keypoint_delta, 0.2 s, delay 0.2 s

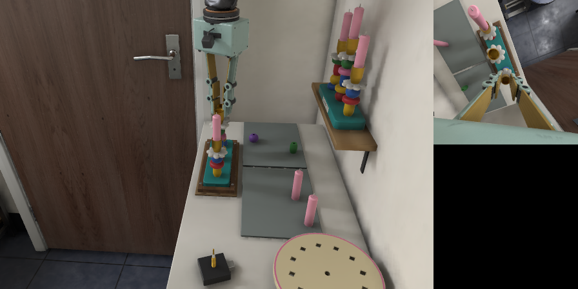R 9 438 880, 0 100 0, -82 0 57, 25. Base. Camera 599, 0 54 84, 100 1 0

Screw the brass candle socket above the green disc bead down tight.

R502500501469500507531500495 B500500500
